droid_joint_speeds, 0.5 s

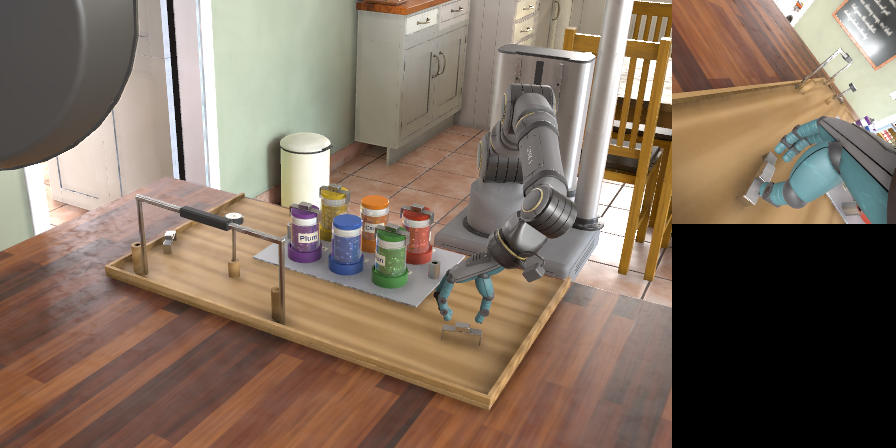R joints -26 44 -1 64 -36 81 108, 562 120 60, 0 0 -100, 26 -97 0, 36, tips 12 15 104, 20 63 105, 5 64 105. Torso joints 534. Base. Camera 1581 474 705, -78 -46 -42, -51 86 2

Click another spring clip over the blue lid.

[0.00, 0.02, -0.01, 0.04, -0.01, -0.05, 0.02, 0.72, 0.000, 0.017, -0.002, -0.002, -0.008, -0.001, 0.000, -0.005, -0.001, 0.000, 0.000, 0.000, 0.000]
